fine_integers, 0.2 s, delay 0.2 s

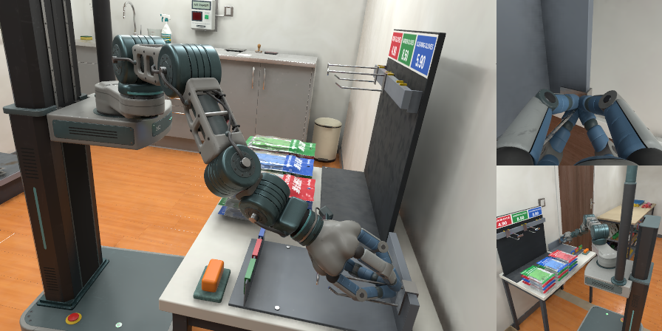R 742 -464 82, 88 -9 -47, 26 -73 63, 0, tips 0 -11 157, 8 0 156, 0 8 157, -11 0 157. Base. Camera 525 -979 489, -8 92 -38, 99 11 7
74236,-46351,8150,22296,7997,12796,19,0,-1115,15720,813,0,15629,0,804,15670,-1091,0,15748,0,0,0

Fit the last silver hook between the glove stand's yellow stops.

74230,-46344,9914,22300,7996,12783,0,0,371,14932,-907,0,14617,0,-1135,14558,1119,0,14369,-2,0,-2
